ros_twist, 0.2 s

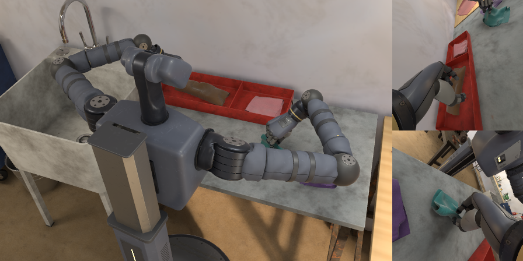R 402 -245 64, 6 27 -96, -86 50 9, 0, tips 15 39 123, 16 54 124, 7 45 63, -10 43 56, -22 42 51. L 497 211 152, 12 -4 -99, -46 89 -9, 24, tips 15 -20 124, 15 -74 125, 6 -43 74, -10 -40 66, -21 -39 59. Base. Camera -631 -555 1141, 62 38 -68, 48 -88 -6

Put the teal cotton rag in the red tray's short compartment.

right_twist: {linear: {x: -0.008, y: 0.005, z: 0.055}, angular: {x: -0.02, y: -0.01, z: -0.07}}
right_gripper: {position: 0.000}
right_thumb: {thumb_x: 0.000, thumb_y: 0.000, thumb_z: 0.000}
right_index: {index_x: 0.000, index_y: 0.000, index_z: 0.000}
right_middle: {middle_x: 0.000, middle_y: 0.000, middle_z: 0.000}
right_ring: {ring_x: 0.000, ring_y: 0.000, ring_z: 0.000}
right_little: {little_x: 0.000, little_y: 0.000, little_z: 0.000}
left_twist: {linear: {x: 0.000, y: 0.000, z: 0.000}, angular: {x: 0.00, y: 0.00, z: 0.00}}
left_gripper: {position: 0.024}
left_thumb: {thumb_x: 0.000, thumb_y: 0.000, thumb_z: 0.000}
left_index: {index_x: 0.000, index_y: 0.000, index_z: 0.000}
left_middle: {middle_x: 0.000, middle_y: 0.000, middle_z: 0.000}
left_ring: {ring_x: 0.000, ring_y: 0.000, ring_z: 0.000}
left_little: {little_x: 0.000, little_y: 0.000, little_z: 0.000}
cmd_vel: {linear: {x: 0.000, y: 0.000}, angular: {z: 0.00}}
